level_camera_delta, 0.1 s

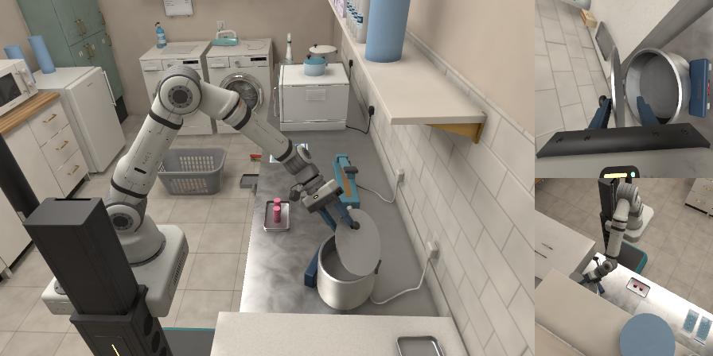R 174 685 727, 53 66 -53, -59 74 32, 46. Camera 918, -3 58 82, 100 6 0

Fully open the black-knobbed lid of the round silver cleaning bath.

R512486494501499504477
